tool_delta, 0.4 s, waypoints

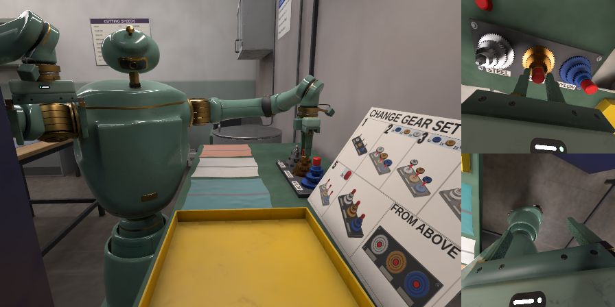R -401 102 556, 0 100 0, -81 0 -58, 110. L 260 222 846, 0 100 0, 4 0 -100, 32. Base. Camera 322, 0 26 97, 100 1 0

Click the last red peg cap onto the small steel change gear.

R500500500 L501499484500500500510 B500500500
